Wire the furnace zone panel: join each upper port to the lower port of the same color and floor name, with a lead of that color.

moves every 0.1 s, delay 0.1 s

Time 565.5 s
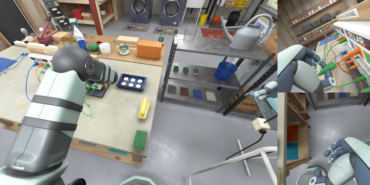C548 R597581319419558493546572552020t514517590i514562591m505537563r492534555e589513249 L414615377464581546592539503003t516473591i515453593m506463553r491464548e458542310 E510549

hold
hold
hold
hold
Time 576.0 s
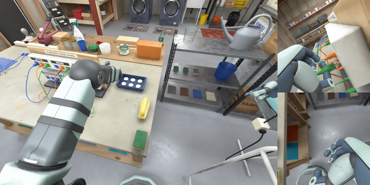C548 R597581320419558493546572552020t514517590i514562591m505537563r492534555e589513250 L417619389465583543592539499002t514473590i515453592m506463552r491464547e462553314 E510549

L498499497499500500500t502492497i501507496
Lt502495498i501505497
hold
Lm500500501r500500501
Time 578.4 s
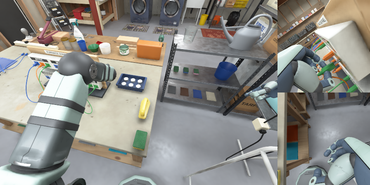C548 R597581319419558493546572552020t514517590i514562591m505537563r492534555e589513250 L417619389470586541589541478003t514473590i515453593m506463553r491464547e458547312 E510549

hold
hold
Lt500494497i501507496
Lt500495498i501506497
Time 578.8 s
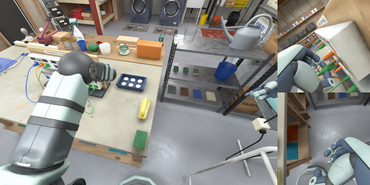C548 R597581319419558493546572552020t514517590i514562591m505537563r492534555e589513249 L417619389470586542589541478003t515473590i515453593m506463552r491464547e458546312 E510549

Lm500500501
Lr500500501
L500499499500499500500
L500499500500496499500
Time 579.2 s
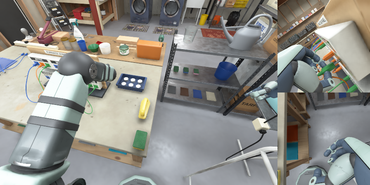C548 R597581319419558493546572552020t514517590i514562591m505537563r492534555e589513249 L417619389470586541589541478003t514473591i515453593m506463553r491464547e458546312 E510549

L500499500500496499500
hold
hold
L500498499
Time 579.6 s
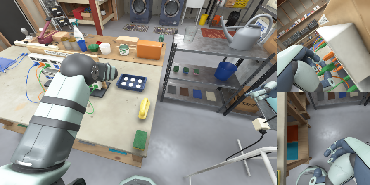C548 R597581319419558493546572552020t514517590i514562591m505537563r492534555e589513249 L417619389469586540590540482003t514473591i515453593m506463553r491464548e459548312 E510549

L501497499
L502498498
L502500498
hold
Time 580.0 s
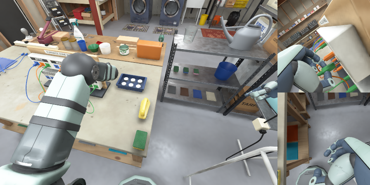C548 R597581319419558493546572552020t514517590i514562591m505537563r492534555e589513249 L418618389470586540590540482003t515473591i515453593m506463553r491464548e459547312 E510549

L500501499
L499502499t500494497i502507496
L498502500t500493497i502508496
L497501500t500491496i502509495r500500499
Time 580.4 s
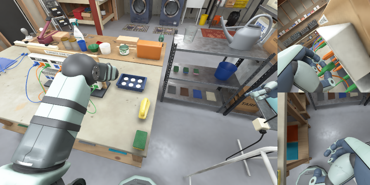C548 R597581319419558493546572552020t514517590i514562591m505537563r492534555e589513250 L418619389469586540590540482003t515473591i516453592m506463553r491464548e460548312 E510549

L498499500
Lt500490495i501510494m500500499
L501498499t500490495i500511493
Li498510494
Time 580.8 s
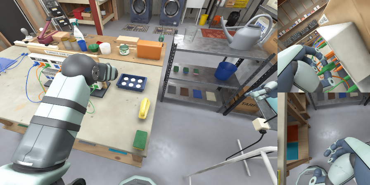C548 R597581319419558493546572552020t514517590i514562591m505537563r492534555e589513250 L417619389469586540590540482002t515473590i521453593m506463553r491464547e459548312 E510549

L502499499500500500500
L501499499
hold
hold
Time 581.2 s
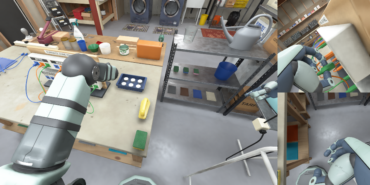C548 R597581319419558493546572552020t514517590i514562591m505537563r492534555e589513249 L418618389469586540590540483002t514472590i519453593m506463552r491464547e459548312 E510549

hold
L499500500
L499500502
L500500503
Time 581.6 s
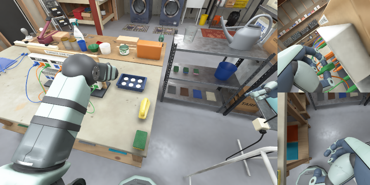C548 R597581319419558493546572552020t514517590i514562591m505537563r492534555e589513250 L417619390469586540590540483002t514472590i519453593m506463552r491464547e460548312 E510549

L500500499t503490496i499511493
hold
hold
hold
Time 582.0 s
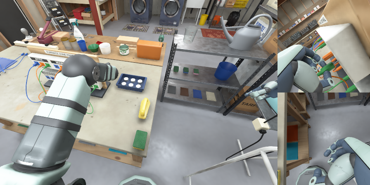C548 R597581319419558493546572552020t514517590i514562591m505537563r492534555e589513250 L418619390469586540590540482002t514472590i516453592m506463552r491464547e459549312 E510549

hold
hold
L498499499t502491496i502510494
L498499500501501501500t502489495i502512493
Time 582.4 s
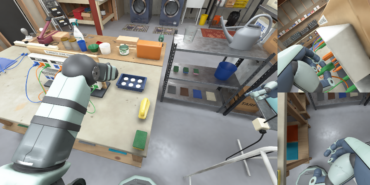C548 R597581319419558493546572552020t514517590i514562591m505537563r492534555e589513250 L418619390469586540590540482002t514472590i515453592m506463552r491464547e459549312 E510549

L499500503502504501500i502511493
L500501505502505500500t503488495i502513492
L501500505502501499500t504485493i502515490
L502500505503497499500t504483491i503517488
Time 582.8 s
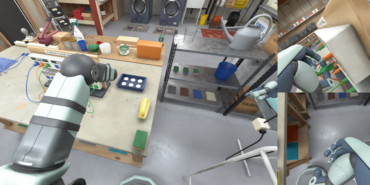C548 R597581320419558493546572552020t514517590i514562591m505537563r492534555e589513250 L417619391470585544589541480002t513472590i516453592m506463552r491464547e459548313 E510549

L503501505503495499500t505481490i504518487
L504501505503494499500t506479488i505520485
L503501504503494499500t506478487i505521483
L503500504503495499500
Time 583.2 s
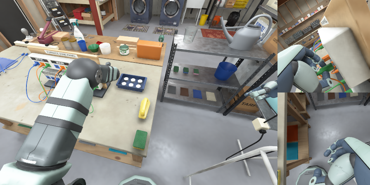C548 R597581320419558493546572552020t514517590i514562591m505537563r492534555e589513250 L418619392468584544591541489001t512471589i515453592m506463552r491464547e460552314 E510549

L503500505502497500500
L504500505501498500500
L504500505
L504500506
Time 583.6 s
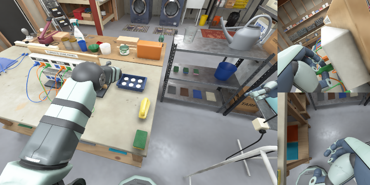C548 R597581320419558493546572552020t514517590i514562591m505537563r492534555e589513251 L418619393465583544591541495000t511471589i516453592m506463552r491464547e462556315 E510549

L505501506
L504502506
L503502507
L503501507
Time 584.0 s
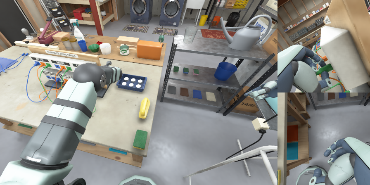C548 R598581320419558493546572552020t514517590i514562591m505537563r492534555e590513251 L418619394465582545591541495000t510470589i515453592m506463552r491464547e463557316 E510549

L503501507t509480488
Lt507480488
hold
hold
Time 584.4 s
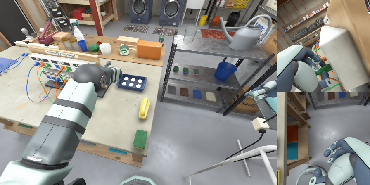C548 R598581320419558493546572552020t514517590i514562591m505537563r492534555e590513252 L418619394465582545591541495000t510470589i515453592m506463552r491464547e462558316 E510549

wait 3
Lt508479487i505522482
L505501506500500499500
L507501507500498499500i505523481
L508500507499498500500
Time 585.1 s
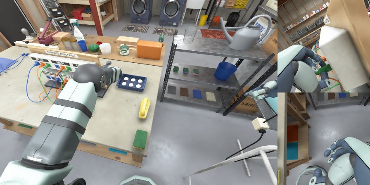C548 R598581320419558493546572552020t514517590i514562591m505537563r492534555e590513252 L418619394465583544591541496000t509470589i516453592m506463552r491464547e462558316 E510549

L507499507498499501500
L506498507497502501500
L504498508496505500500
L503499508498506500500
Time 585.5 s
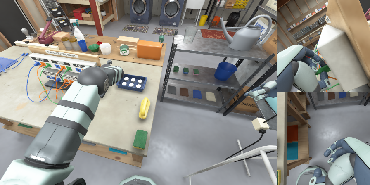C548 R598581320419558493546572552020t514517590i514562591m505537563r492534555e590513252 L419619394463583541591541497000t509470588i516453592m506463552r491464547e464560316 E510549

L502500508501506500500
L501502507504505499500
L502503507505503498500
L503504508505501498500
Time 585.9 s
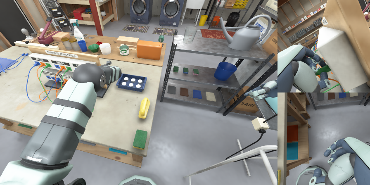C548 R597581320419558493546572552020t514517590i514562591m505537563r492534555e589513252 L418619395466583544591541492000t508470588i516453592m506463552r491464547e462557316 E510549

L505505508504499499500
L506504508501497499500
L507503507499497500500
L506501507497500500500
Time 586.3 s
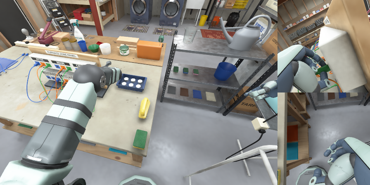C548 R598581320419558493546572552020t514517590i514562591m505537563r492534555e590513252 L418619395466581548592540498000t509469588i516453592m506463552r491464547e462559317 E510549

L505501507496502500500
hold
L505501506
hold
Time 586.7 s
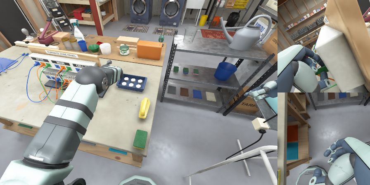C548 R598581320419558493546572552020t514517590i514562591m505537563r492534555e590513252 L419619395465582545591540497000t509469588i516453592m506463552r491464547e463560317 E510549

hold
L502501502500501500500
L504501502
L504501502
L504501501t507484491i504519487
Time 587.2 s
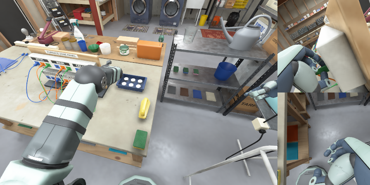C548 R598581320419558493546572552020t514517590i514562591m505537563r492534555e590513251 L418619395465582545591540497000t509470588i516453592m506463552r491464547e463559316 E510549

L504501500t502494498i501508497
Lt499500500i500501500
Lt500501500i501501499
Li500501499
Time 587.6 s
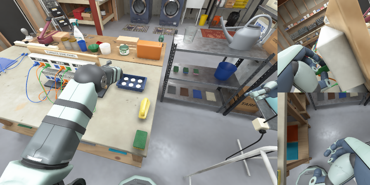C548 R597581320419558493546572552020t514517590i514562591m505537563r492534555e589513250 L419619394465582545591541497001t509470589i515451593m506463552r491464547e463558315 E510549

Lt501502500
Lt500504500i500500498
Lt501507502i500495498m500501503r500501502
Lt503506502i500493498m500501505r501502505
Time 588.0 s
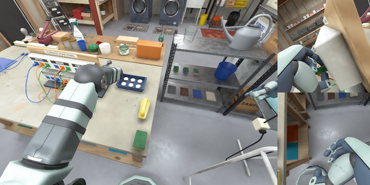C548 R597581319419558493546572552020t514517590i514562591m505537563r492534555e589513249 L419619394465582545591540497004t509472588i515448593m506463552r491464547e462558314 E510549

Lt504503501i500494498m500500505r501502506
L499499498i499498499m500500505r500501505
L498498496t502500500i499501500m499500505r500500504
L498497494i500502501r500500503
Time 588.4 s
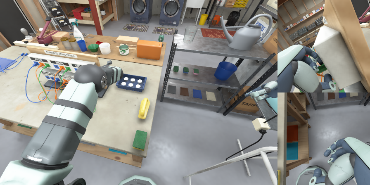C548 R597581319419558493546572552020t514517590i514562591m505537563r492534555e589513249 L419619394465582545591540496012t513477590i515442591m506463558r492466553e462558314 E510549

L498494488
L498491482m500500501
L497488475
L497488468
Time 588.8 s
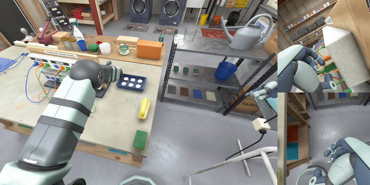C548 R597581319419558493546572552020t514517590i514562591m505537563r492534555e589513249 L419617389465582545591541496011t514478590i515443592m505464562r492466555e462552313 E510549

L495488461
L493489457
L493491459499502499500
L494493464498505499500t500502500i499498500
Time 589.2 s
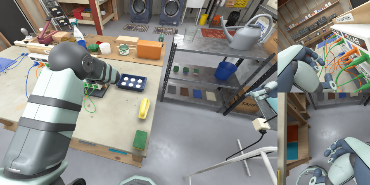C548 R597581319419558493546572552020t514517590i514562591m505537563r492534555e589513249 L418612374466582545591540496011t514477590i515443592m505464562r492466555e458537307 E510549

L497495474498508498500t500506500i499495500
L500496484498511497500
L503497493497515496500
L505497499497517496500
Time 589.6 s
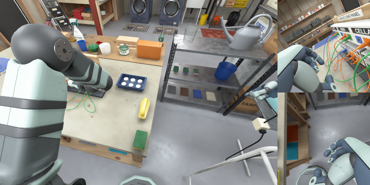C548 R597581319419558493546572552020t514517590i514562591m505537563r492534555e589513250 L418610362474584547591538484018t514482590i514439592m505464562r492466555e453526301 E510549

L506497501497517496500
L506498501497517496500
L505499501497517496500
L506500501497517496500
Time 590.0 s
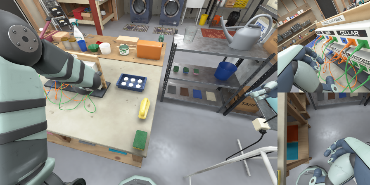C548 R597581320419558493546572552020t514517590i514562591m505537563r492534555e589513250 L421609363491587548586531459019t514483590i514438592m505464562r492466555e443520295 E510549

L506502501497517496500
L506505501497517496500
L506507502497518495500
L507509502497518495500
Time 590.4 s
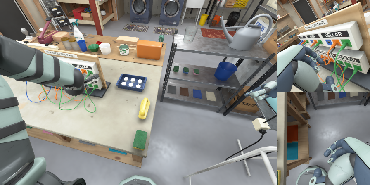C548 R597581320419558493546572552020t514517590i514562591m505537563r492534555e589513250 L425610364508589544574524437019t514483590i514438592m505464562r492466555e430517289 E510549

L506510502497517496500
L506510502497517496500
L507510502497518496500
L508510502497518496500
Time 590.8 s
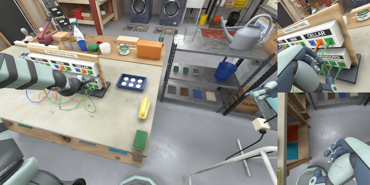C548 R597581320419558493546572552020t514517590i514562591m505537563r492534555e589513250 L429614365525590536555517419019t514483590i514438592m505464562r492466555e415521285 E510549

L508510502497518496500
L508511502497518496500
L508513503497517496500
L508515503497517496500
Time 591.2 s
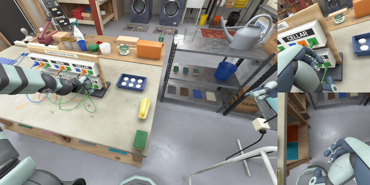C548 R597581320419558493546572552020t514517590i514562591m505537563r492534555e589513250 L433619366539589523532510406019t514483590i514438592m505464562r492466555e406528285 E510549

L508517502497518496500
L508520502498518495500
L508522503498517495500
L508523503497517496500
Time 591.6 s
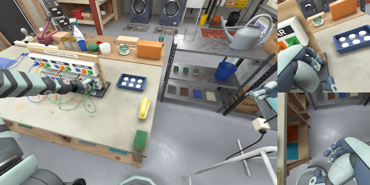C548 R597581320419558493546572552020t514517590i514562591m505537563r492534555e589513250 L436627367548587508506505400019t514483590i514438592m505464562r492466555e402537290 E510549

L509523503497517496500
L509523502497517496500
L508520502498515496500
L507517502498513497500
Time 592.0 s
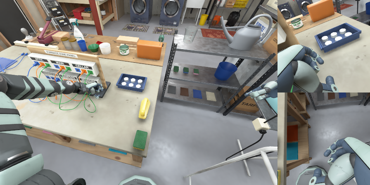C548 R597581320419558493546572552020t514517590i514562591m505537563r492534555e589513250 L440637368553584490480501402019t514483590i514438592m505464562r492466555e403550298 E510549

L505512500499509498500
L503507499499505498500
L501502499500502499500
L501500499500501500500
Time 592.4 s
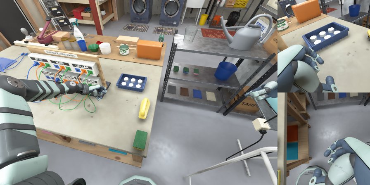C548 R597581319419558493546572552020t514517590i514562591m505537563r492534555e589513249 L442643369554582481466500406019t514483590i514438592m505464562r492466555e405559302 E510549

hold
hold
hold
hold
hold
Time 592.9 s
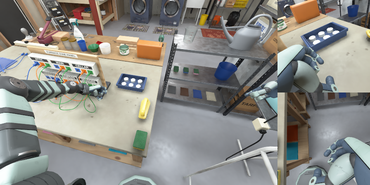C548 R597581319419558493546572552020t514517590i514562591m505537563r492534555e589513249 L442643369554582480465500406019t514483590i514438592m505464562r492466555e405560303 E510549

L501499499
hold
L500499499
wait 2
B500501500
B500503500
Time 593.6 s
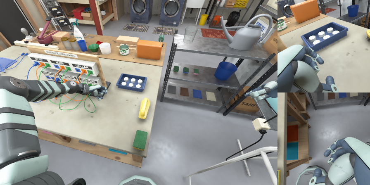C548 R597581319419558493546572552020t514517590i514562591m505537563r492534555e589513249 L442643369554582480465500406019t514483590i514438592m505464562r492466555e405560303 E510549

B500506500
B500510499
B500514498
B499517498
